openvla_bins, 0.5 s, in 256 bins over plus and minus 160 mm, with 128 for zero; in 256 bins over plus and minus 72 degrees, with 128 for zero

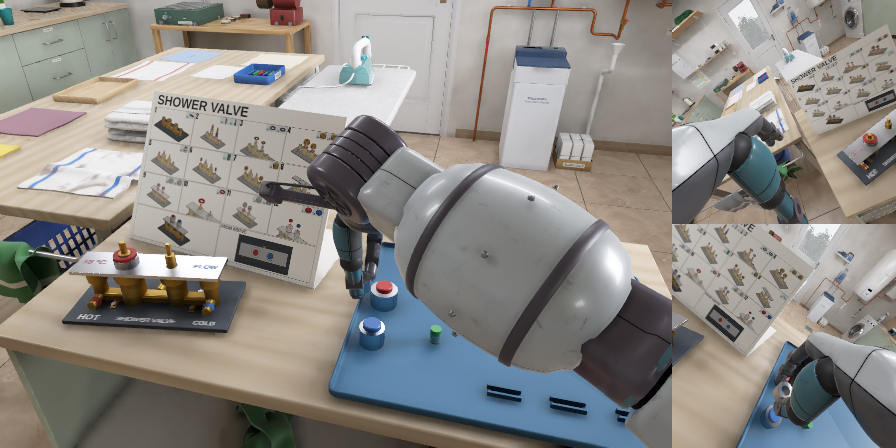R 33 76 717, 1 86 51, 24 -50 83, 21, tips 21 37 153, 34 78 155, 9 80 154. L -560 -127 677, 1 86 51, -22 50 -84, 119, tips 21 14 152, 30 -130 154, 6 -130 154. Camera 547, -1 -86 -51

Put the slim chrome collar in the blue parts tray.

217 153 116 128 132 131 14 128 128 128 128 128 128 128 128 128 128 128 128 128 128 128 255 128 128 128 128 128 128 128 128 128
